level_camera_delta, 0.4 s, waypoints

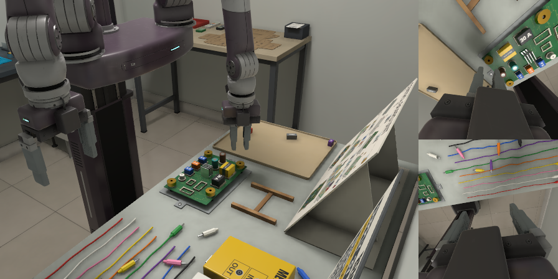R -264 362 559, 0 100 1, -57 1 -82, 94. L 73 517 877, -1 100 0, -100 -1 -7, 23. Base. Camera 606, -1 50 87, 100 2 0

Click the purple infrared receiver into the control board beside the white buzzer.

R500500500500500500500 L652506565500449499500 B500500500
